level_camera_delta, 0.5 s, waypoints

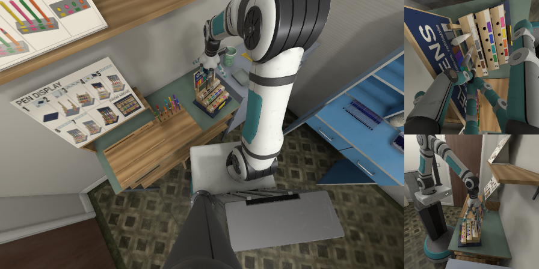R 32 606 615, -7 99 10, -41 6 -91, 5, tips 0 -11 146, 100 -33 140, 6 8 146, -7 8 147, -100 -32 140. Base. Camera 1706, 0 93 36, 100 0 0

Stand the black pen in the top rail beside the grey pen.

R500500500500500500504t500498500i500500500m502502500r499502500l500500500 B500500500
